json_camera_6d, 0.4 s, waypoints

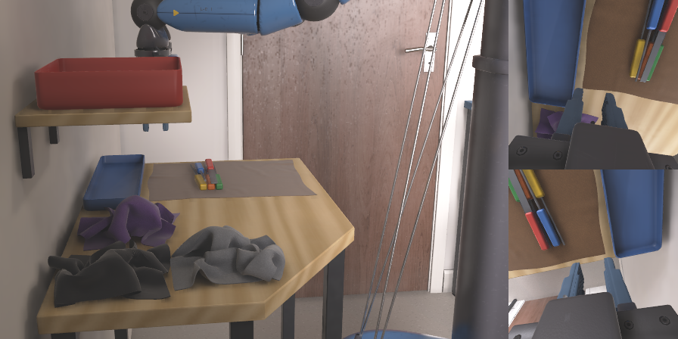R -220 -141 1480, 0 96 27, -100 3 -8, 30. L -201 -92 1301, 1 96 27, 99 -4 12, 28. Base. Camera 402, 0 -96 -27
{"right": {"position": [-0.220, -0.141, 1.480], "rotation": [0.087, 0.266, -0.960, -0.996, 0.028, -0.083], "gripper": 0.030}, "left": {"position": [-0.201, -0.092, 1.301], "rotation": [-0.126, -0.264, 0.956, 0.992, -0.040, 0.120], "gripper": 0.028}, "base": [0.000, 0.000, 0.000]}

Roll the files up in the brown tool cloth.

{"right": {"position": [-0.223, -0.140, 1.473], "rotation": [0.131, 0.265, -0.956, -0.991, 0.040, -0.124], "gripper": 0.030}, "left": {"position": [-0.201, -0.092, 1.301], "rotation": [-0.126, -0.264, 0.956, 0.992, -0.040, 0.120], "gripper": 0.028}, "base": [0.000, 0.000, 0.000]}
